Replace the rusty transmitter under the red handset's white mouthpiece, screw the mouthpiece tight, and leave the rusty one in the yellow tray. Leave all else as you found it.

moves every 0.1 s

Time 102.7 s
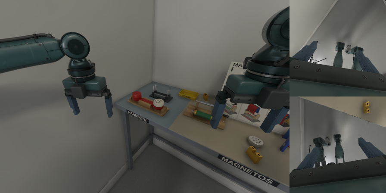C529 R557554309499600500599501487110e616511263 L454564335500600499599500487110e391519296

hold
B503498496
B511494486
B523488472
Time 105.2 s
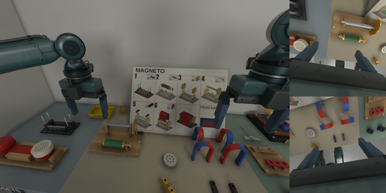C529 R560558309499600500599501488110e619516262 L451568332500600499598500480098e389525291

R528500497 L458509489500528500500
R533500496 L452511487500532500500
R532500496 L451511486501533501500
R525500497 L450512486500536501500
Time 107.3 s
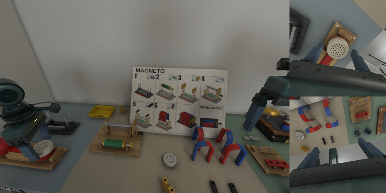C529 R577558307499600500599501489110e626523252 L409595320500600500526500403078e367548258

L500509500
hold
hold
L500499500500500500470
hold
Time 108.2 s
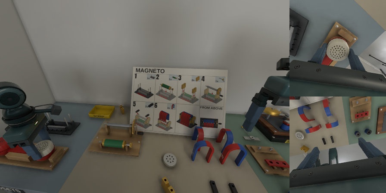C529 R577558307499600500599501488110e626523252 L409596320500600500526500403058e367548257

hold
hold
L500501500500494500500
L500501500500487500500
L500501500500478500500
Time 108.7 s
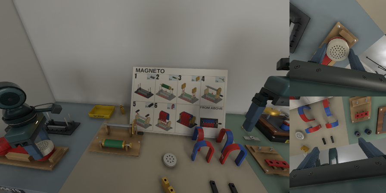C529 R577558307499600500599501488110e626523252 L409596320500600500536500407058e367548257

L500501500500469500500
L500501500500457500500
L500501500500448499500
L500501500500443499500
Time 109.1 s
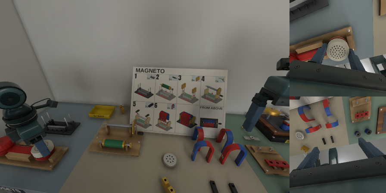C529 R577558307499600500599501488110e626523252 L409596320500600500585500448058e367548258

L500501500500443499500
L500501500500443499500
L500501500500443499500
L500501500500443499500
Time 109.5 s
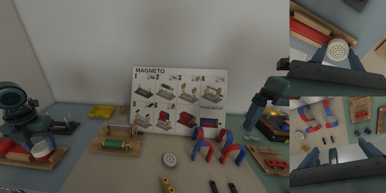C529 R577558307499600500599501488110e626523252 L409596320499600500596501528058e367548258

L500501500500442498500
L500501500500443498500
L500501500501442498500
R500500500 L500501500501442499500
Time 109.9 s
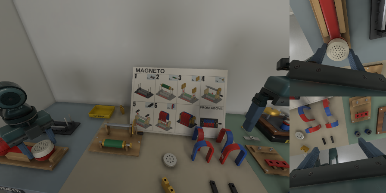C529 R577558307499600500599501489110e626523252 L409596320499600500543500590058e367548258

L500501500500443499500
L500501500500443499500
L500501500500444499500
L500501500501452499500
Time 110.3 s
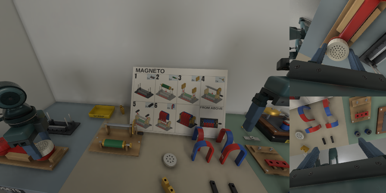C529 R577558307499600500599501489110e626523252 L409596320500600500465500594058e368548258

L500501500500464499510
L500501500500480500508
L500501500500493500500
hold
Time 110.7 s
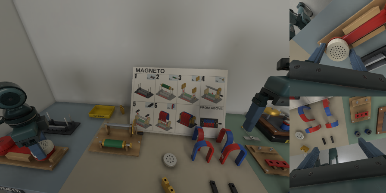C529 R577558307499600500599501488110e626523252 L409596319500600500442500582066e367548258

L500500500500503500500
L500500501500519500500
L500500501501536500500
L500500500501549500500
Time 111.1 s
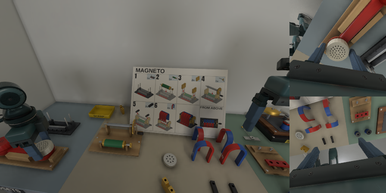C529 R577558307499600500599501488110e626523252 L409596320500600500474500597066e367548258

L500499499500555501500
L500499500500557501500
L500500500500557501500
L500500500500557500500
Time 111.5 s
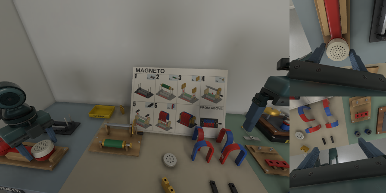C529 R577558307499600500599501488110e626523252 L409596320500600500554500584066e367549257

L500500500500558500500e501499500
L500500500500557501500
L500500500500557501500
L500500500500558501500
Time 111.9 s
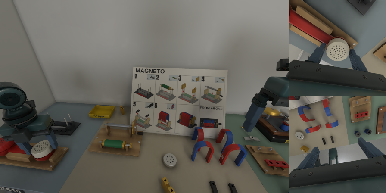C529 R577559307499600500599501488110e626523252 L409596320500600500598500518066e367549258

L500500500500558500500
L500500500500558500500
L500500500500557501500
L500500500500558501500
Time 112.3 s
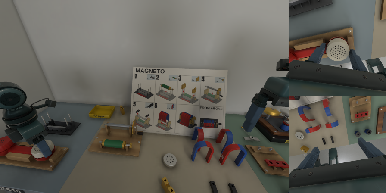C529 R577559307499600500599501488110e626523252 L409596320500600500579500438066e367549258

L500500500500557500500
L500500500500557500500
L500500500501557501500
L500500500501558501500e500500500
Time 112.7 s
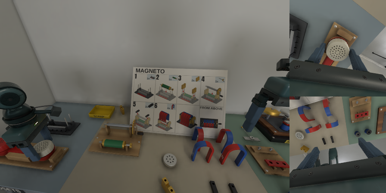C529 R577559307499600500599501488110e626523252 L409596320500600500508500400066e367549258

L500500500500557500500e500499500
L500500500500558500500
L500500500500557501500
L500500500500557501500
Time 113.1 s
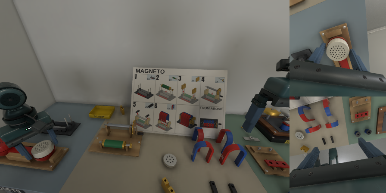C530 R578555303499600500599501488110e627519248 L410593316500600500431500428066e368545255

L500500500500558501500
L500500500501557500500
L500500500500557500500
L500499500500553500500
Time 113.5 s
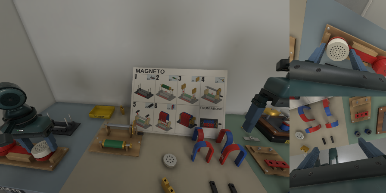C530 R578555303499600500599501488110e627519249 L410592317500600500400500502066e368545255

L500499500500545501500
L500500500500528501500
hold
hold
